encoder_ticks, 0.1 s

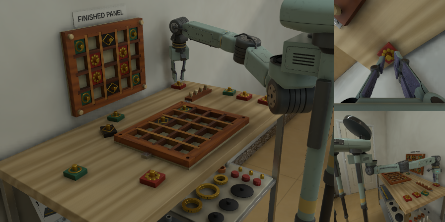R joints 49 99 -86 45 -92 91 -144, 867 -330 57, 12 -10 -99, 65 76 0, 23. Torso joints 618. Base. Camera -95 995 548, 57 -73 -38, -79 -61 -3
2608,3169,1069,2557,1001,3088,408,23,618,0,0,2048

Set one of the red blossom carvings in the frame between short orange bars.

2614,3158,1065,2567,997,3074,412,23,618,0,0,2048
